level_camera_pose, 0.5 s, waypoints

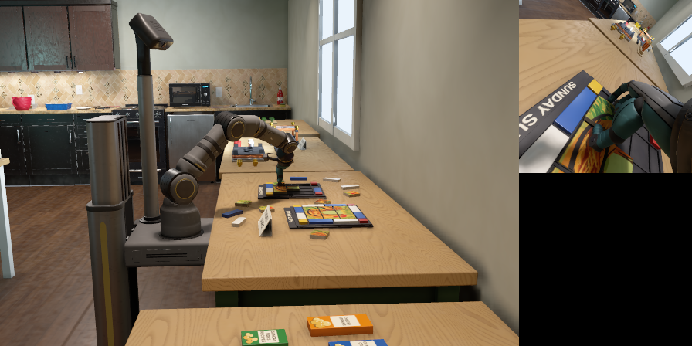R 71 455 2099, -11 99 0, 1 0 100, 31, tips 13 10 91, 13 69 92, 5 38 52. Base. Camera 476, 0 19 98, 100 1 0
R518614775489599500501500600031t500500500i500500500m500500500 B500500500

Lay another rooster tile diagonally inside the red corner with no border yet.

R520607764490599500504500600033t499497501i500501501m500498507
